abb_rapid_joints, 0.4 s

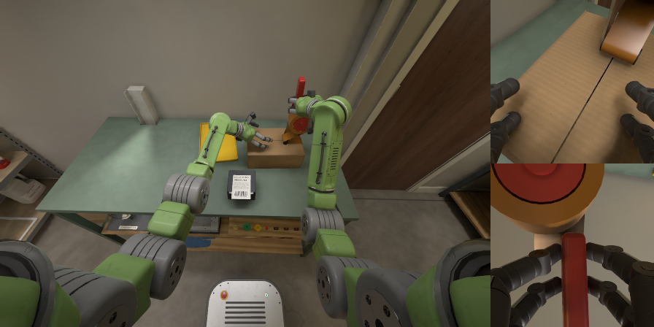R joints 4 17 29 93 36 -90 -74, 729 -210 1177, 89 8 -44, -12 99 -7, 16, tips 18 -14 146, 18 17 146, -18 16 146, -18 -16 145. L joints -10 31 39 23 63 -71 50, 739 -77 991, 41 -69 -60, -86 -51 0, 100, tips 18 58 146, 18 -58 147, -18 -60 146, -18 59 147. Torso joints 747. Base. Head 0 52. Camera 108 0 1586, 61 0 -79, 0 -100 0
T_ROB_R: MoveAbsJ [4.4,17.3,29.1,92.7,35.5,-90.3,-74.3], vmax, fine, tool0;
T_ROB_R: g_MoveTo 15.5;
T_ROB_R: Set_thumb [18.4,-14.3,145.6];
T_ROB_R: Set_index [18.4,17.2,146.4];
T_ROB_R: Set_middle [-18.4,15.5,145.9];
T_ROB_R: Set_ring [-18.4,-16.2,145.3];
T_ROB_L: MoveAbsJ [-10.5,31.4,38.6,22.6,63.3,-70.9,49.6], vmax, fine, tool0;
T_ROB_L: g_MoveTo 99.6;
T_ROB_L: Set_thumb [18.4,57.8,146.3];
T_ROB_L: Set_index [18.4,-57.8,146.5];
T_ROB_L: Set_middle [-18.4,-60.4,146.4];
T_ROB_L: Set_ring [-18.4,58.5,146.8];
Set_torso [746.8];
Set_base [0.0,0.0,0.0];
Set_head [-0.1,52.0];

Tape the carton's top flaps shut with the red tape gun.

T_ROB_R: MoveAbsJ [-9.6,18.1,29.3,91.8,19.1,-91.5,-70.9], vmax, fine, tool0;
T_ROB_R: g_MoveTo 0.7;
T_ROB_R: Set_thumb [18.4,10.6,132.6];
T_ROB_R: Set_index [18.4,-16.8,128.4];
T_ROB_R: Set_middle [-18.4,-17.5,127.6];
T_ROB_R: Set_ring [-18.4,13.7,129.9];
T_ROB_L: MoveAbsJ [-10.2,21.4,47.8,28.2,64.0,-72.4,52.8], vmax, fine, tool0;
T_ROB_L: g_MoveTo 99.9;
T_ROB_L: Set_thumb [18.4,57.9,146.3];
T_ROB_L: Set_index [18.4,-58.1,146.4];
T_ROB_L: Set_middle [-18.4,-56.3,147.2];
T_ROB_L: Set_ring [-18.4,57.8,147.5];
Set_head [-0.2,52.0];
